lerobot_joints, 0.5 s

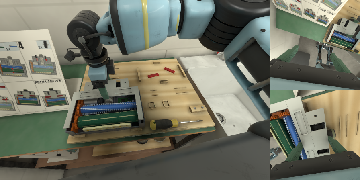R joints 135 5 -101 86 -73 82 -7, 485 39 91, 0 0 -100, 100 -10 0, 86. L joints 162 58 -89 115 128 -113 65, 357 278 311, 0 0 -100, 0 -100 0, 110. Torso joints 376. Base. Head -12 52. Camera 199 -16 411, 60 -13 -79, -21 -98 0
{"right_j1.pos": 135.4, "right_j2.pos": 5.2, "right_j3.pos": -101.3, "right_j4.pos": 85.9, "right_j5.pos": -73.4, "right_j6.pos": 82.0, "right_j7.pos": -6.5, "right_grip.pos": 79, "left_j1.pos": 161.6, "left_j2.pos": 58.0, "left_j3.pos": -88.8, "left_j4.pos": 114.6, "left_j5.pos": 128.1, "left_j6.pos": -112.6, "left_j7.pos": 64.8, "left_grip.pos": 100, "t1.pos": 376.4, "forward.pos": 0.0, "left.pos": 0.0, "turn_left.pos": 0.0, "pan.pos": -12.0, "tilt.pos": 51.9}

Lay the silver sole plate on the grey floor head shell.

{"right_j1.pos": 135.0, "right_j2.pos": 6.3, "right_j3.pos": -101.3, "right_j4.pos": 87.5, "right_j5.pos": -74.0, "right_j6.pos": 80.7, "right_j7.pos": -6.0, "right_grip.pos": 69, "left_j1.pos": 161.6, "left_j2.pos": 58.0, "left_j3.pos": -88.8, "left_j4.pos": 114.6, "left_j5.pos": 128.1, "left_j6.pos": -112.6, "left_j7.pos": 64.8, "left_grip.pos": 100, "t1.pos": 376.4, "forward.pos": -0.2, "left.pos": -0.1, "turn_left.pos": 0.0, "pan.pos": -12.0, "tilt.pos": 51.9}
